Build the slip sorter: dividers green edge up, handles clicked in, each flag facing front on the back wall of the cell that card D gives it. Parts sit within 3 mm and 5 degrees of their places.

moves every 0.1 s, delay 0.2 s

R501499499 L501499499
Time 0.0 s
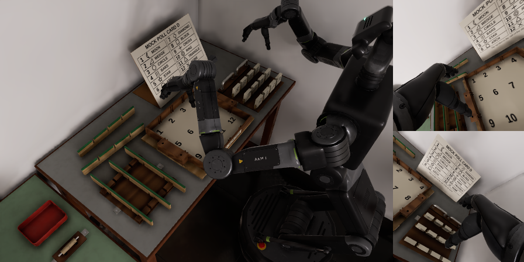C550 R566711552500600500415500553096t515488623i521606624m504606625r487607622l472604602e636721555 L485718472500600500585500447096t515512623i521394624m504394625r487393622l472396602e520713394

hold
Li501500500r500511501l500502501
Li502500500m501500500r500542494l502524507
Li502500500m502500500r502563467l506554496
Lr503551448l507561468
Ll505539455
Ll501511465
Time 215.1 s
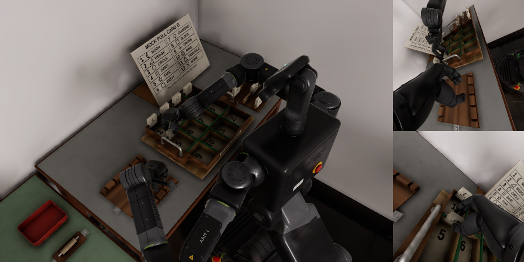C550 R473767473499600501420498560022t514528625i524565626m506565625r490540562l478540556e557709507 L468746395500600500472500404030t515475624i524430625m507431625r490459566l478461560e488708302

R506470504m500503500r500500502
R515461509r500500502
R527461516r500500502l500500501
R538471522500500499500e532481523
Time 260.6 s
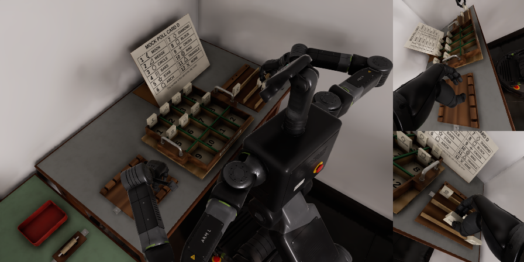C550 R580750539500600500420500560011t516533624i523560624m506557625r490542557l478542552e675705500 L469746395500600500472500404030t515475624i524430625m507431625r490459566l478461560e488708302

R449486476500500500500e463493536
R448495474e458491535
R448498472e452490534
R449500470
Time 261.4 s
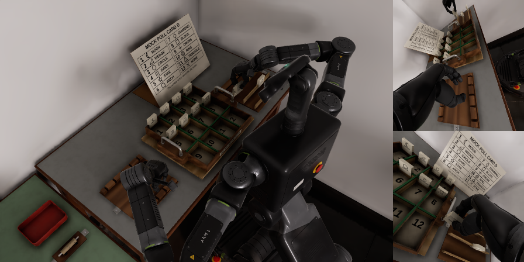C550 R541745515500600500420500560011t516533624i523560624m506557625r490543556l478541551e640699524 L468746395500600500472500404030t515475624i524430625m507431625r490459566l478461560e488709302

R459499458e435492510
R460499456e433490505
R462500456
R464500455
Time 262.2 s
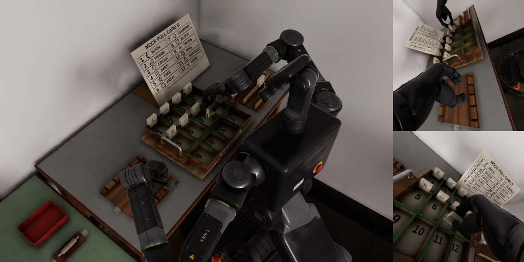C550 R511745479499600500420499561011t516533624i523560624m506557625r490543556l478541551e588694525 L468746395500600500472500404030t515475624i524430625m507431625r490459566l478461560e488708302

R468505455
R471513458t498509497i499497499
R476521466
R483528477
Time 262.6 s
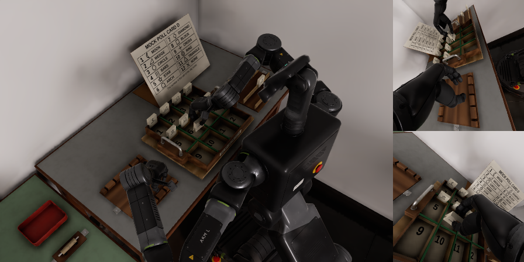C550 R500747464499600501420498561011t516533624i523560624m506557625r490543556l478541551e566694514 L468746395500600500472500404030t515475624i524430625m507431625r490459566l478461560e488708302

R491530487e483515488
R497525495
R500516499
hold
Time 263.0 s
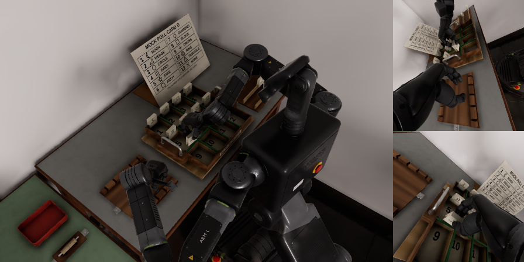C550 R495758457499600501420498561011t515533624i523560624m506557625r490543556l478541551e558700508 L468746395500600500472500404030t515475624i524430625m507431625r490459566l478461560e488709303

hold
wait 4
R502499501
hold
hold
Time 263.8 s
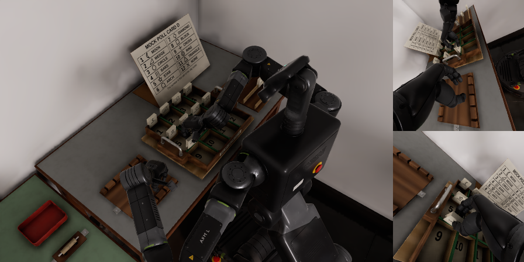C550 R495760457498600501420498561011t515533624i523560624m506557625r490543556l478541551e558702508 L468746395500600500472500404030t515475624i524430625m507431625r490459566l478461560e488709302

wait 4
R501499501499499500500t497509497
R501499501499497499500
R501499501499496498500
R501500501499496498500
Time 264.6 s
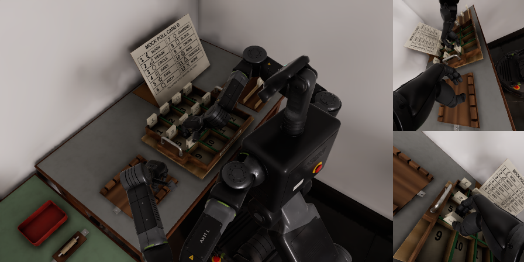C550 R495760457498600501420498560011t515533624i523559624m506557626r490543556l478541551e559702509 L468746395500600500472500404030t515475624i524430625m507431625r490459566l478461560e488709302

R500501501499497499500
R500503500
R500504501
R501504501
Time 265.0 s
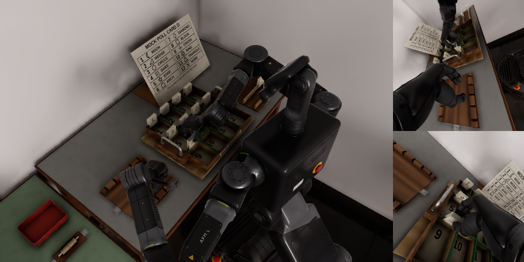C550 R495761457501600499417501556011t514533624i523559624m506557626r490543556l478541551e559702510 L468746395500600500472500404030t515475624i524430625m507431625r490459566l478461560e488709302

R501504501
R501505500
R501505500
R501505501
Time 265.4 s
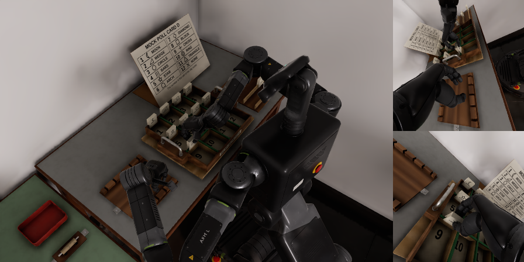C550 R496763457501600499417501556011t514533624i523559624m506557626r490543556l478541551e559703509 L468746395500600500472500404030t515475624i524430625m507431625r490459566l478461560e488709302

R501505501t499509498
R500505501
R500505501
R501505500
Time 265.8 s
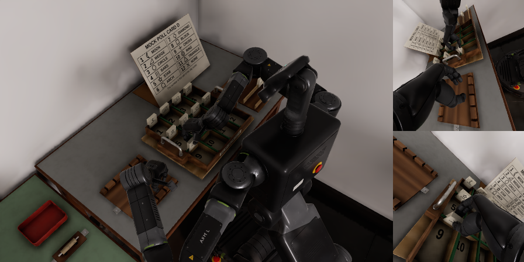C550 R496765457501600499417501556011t514532624i523559624m506557626r490543556l478541551e559705509 L468746395500600500472500404030t515475624i524430625m507431625r490459566l478461560e488709302

R501503500
hold
hold
R501500501
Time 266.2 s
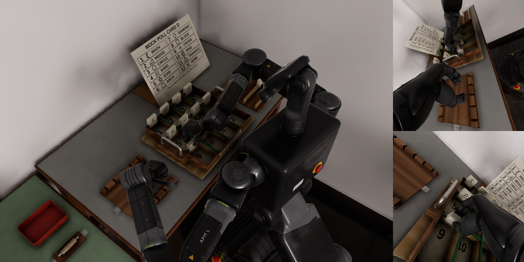C550 R496767457501600499417501556011t514532624i523559624m506557626r490543556l478541551e559706509 L468746395500600500472500404030t515475624i524430625m507431625r490459566l478461560e488709302

hold
Rt500507498i500498500m500495498
Rt500502499i500499500m500498499
Rt500499500i500501500m500501500
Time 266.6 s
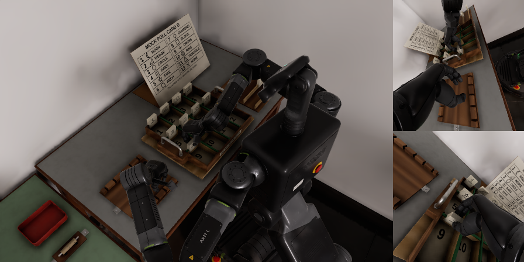C550 R496767457501600499417501556012t515532624i523559624m506558626r490543556l478541551e559706509 L468746395500600500472500404030t515475624i524430625m507431625r490459566l478461560e488709302

Rt500499500i500502500m500501500
Rt500498500i500503500m500502500
Rt500498500i500503500m500502500
Rt500497500i500501500m500503500
Rt500499500i500501500m500505500r500498502l500499502
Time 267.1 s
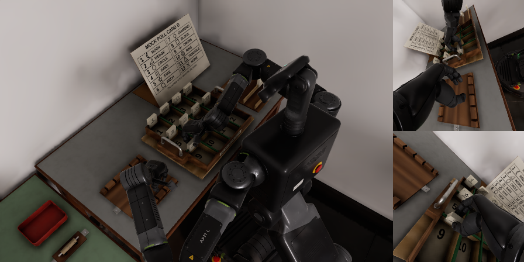C550 R496767457501600500417501556016t514530624i523562624m506560626r490543556l478541551e559706509 L468746395500600500472500404030t515475624i524430625m507431625r490459566l478461560e488709302

R500497501t500498500i501502501m500506500r500499504l500499503
R501488501t500497500i501505501m500506499r500498507l501497504
R502476503t501498500i501504501m501503500l501499505e502483501
R509467514t501498500i500503501m501502500r500500504
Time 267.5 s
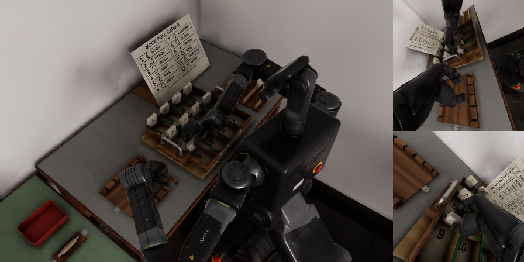C550 R496764457501600499417501556025t514527624i524566625m506567625r490541561l478539554e559705509 L468746395500600500472500404030t515475624i524430625m507431625r490459566l478461560e488709302

R517465528i500502500r500500502l500500503
R525473541500501500500r500500502
R530484548l500500502e549489527
R532494551
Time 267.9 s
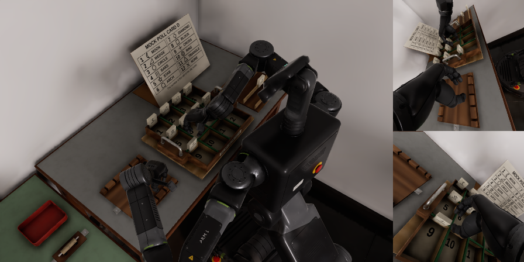C550 R501753466500600500417500556027t515526624i524568625m507568626r490541564l478539558e569697516 L468746395500600500472500404030t515475624i524430625m507431625r490459566l478461560e488708302

R532498552500501500500r500499501l501500501
R532500551
R532500551e560502513
R531500551500501500500e561500509
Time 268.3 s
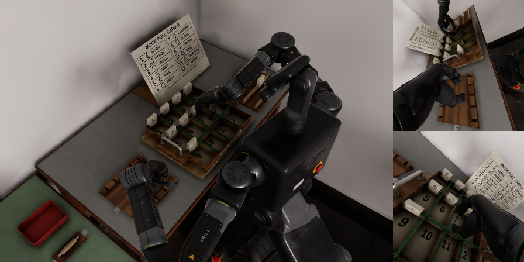C550 R513752486500600500418500557028t515526624i524568625m507568626r490540566l479539559e593697526 L468746395500600500472500404030t515475624i524430625m507431625r490459566l478461560e488708302

R531499552
R532500553
R532500552501501500500
R532500551
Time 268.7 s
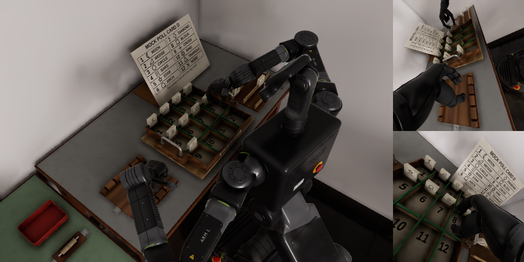C550 R526752507500600500418500558028t515526624i524568625m507568626r490540566l479539559e617698529 L468746395500600500472500404030t515475624i524430625m507431625r490459566l478461560e488708302

R532499552500501500500e547501490
R532500553
R531501552500501500500
R531507550500502500500
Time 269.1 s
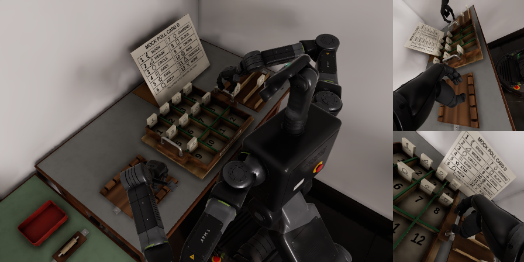C550 R539752530500600500419500559028t515526624i524568625m507568626r490540566l479539559e636700525 L468746395500600500472500404030t515475624i524430625m507431625r490459566l478461560e488708302

R529513547
R522522536
R515528525
R507527513
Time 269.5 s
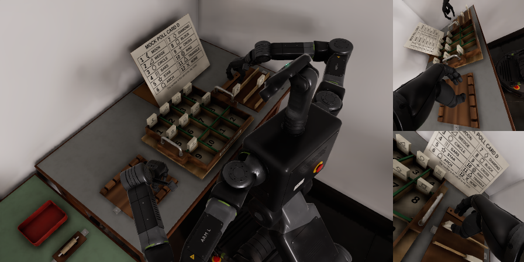C550 R549758546500600499420500560028t515526624i524568625m507568626r490540566l479539559e647703521 L468746395500600500472500404030t515475624i524430625m507431625r490459566l478461560e488708302

R503521506
R500512502
hold
hold
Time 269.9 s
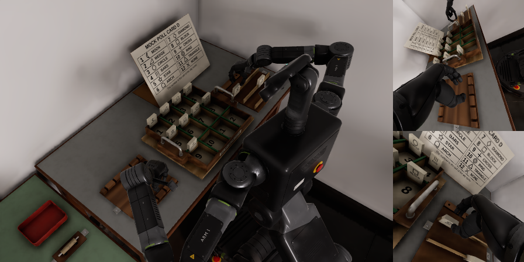C550 R551765549500600500420500560028t515526624i524568625m507568626r490540566l479539559e647705521 L468746395500600500472500404030t515475624i524430625m507431625r490459566l478461560e488708302

hold
hold
hold
R499499500
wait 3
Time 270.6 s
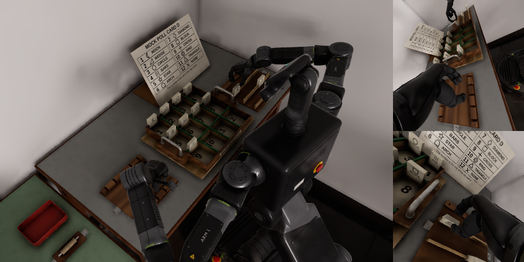C550 R551765548500600500420500560028t515526624i524568625m507568626r490540566l479539559e647705521 L468746395500600500472500404030t515475624i524430625m507431625r490459566l478461560e488708302

R500500500
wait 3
R499509500t500502500i500498500m500497500
R499518500i500499500m500498499e496502502
R499522500t500507499i500498500m500496499r500500498l500500498
R499516501t499500500i500501500m500499500r500500501l500500501
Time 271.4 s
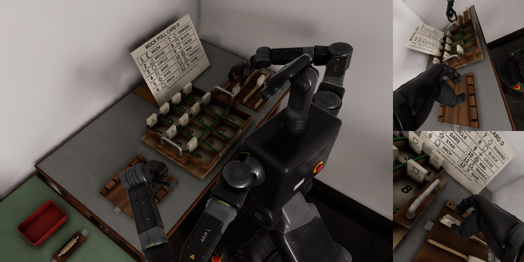C550 R550769548500600500420500560025t515527624i524567625m507566625r490540566l479539559e646706522 L468746395500600500472500404030t515475624i524430625m507431625r490459566l478461560e488708302

R500509500t500503499i500499500m500498500r500501500l500501500
R500503500t500498500m500501500r500500501l500500501
Rt500502500i500499500m500499500
Rt501505499i500498499m500497499r500500498l500500498
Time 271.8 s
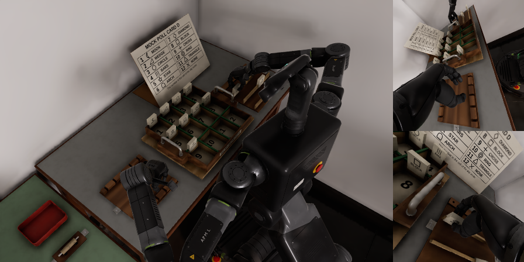C550 R550773548500600500420500560021t515529624i524566625m507565625r490540566l479539559e646707522 L468746395500600500472500404030t515475624i524430625m507431625r490459566l478461560e488709302

Rt500502500i500496500m500496500r500500501l501500500
Rt500502501m500496501r500500501
Rm500497501l500500501
Rt500502500i500496500m500495500
Rt500502500m500499499
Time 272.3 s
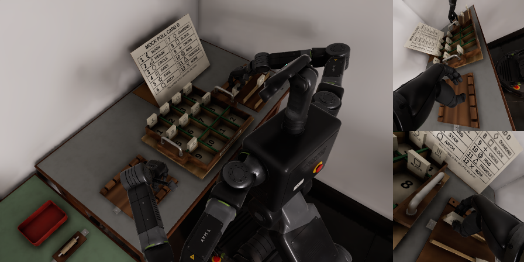C550 R550773548500600500420500560015t515532624i524563625m507561625r490540566l479539559e646707522 L468746395500600500472500404030t515475624i524430625m507431625r490459566l478461560e488708302

Rt499500500i500496501
Ri500496500
Rt500504499i500500499m499497500
Rt501509498i499498499m499495499r500500498l500500498
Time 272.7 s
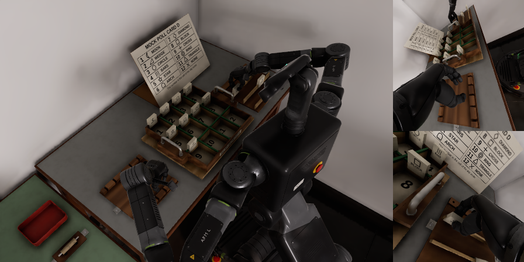C550 R550773548500600500420500560013t515532625i524560626m507560625r490540566l479539559e646707522 L468746395500600500472500404030t515475624i524430625m507431625r490459566l478461560e488708302

Rt502514496i499497498m499494498r500500497l501500497
Rt501512496i499495498
Ri499494498m500493497r500500497l501501497
Rr500500497
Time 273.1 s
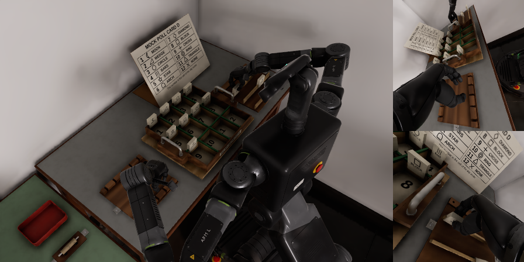C550 R550773548500600500420500560010t515534624i524559625m506559625r490540563l479539557e646707522 L468746395500600500472500404030t515475624i524430625m507431625r490459566l478461560e488709302

Rt501511497l500500498
Rr500500497l500500498
hold
Rr500501497l500501498
R500494501
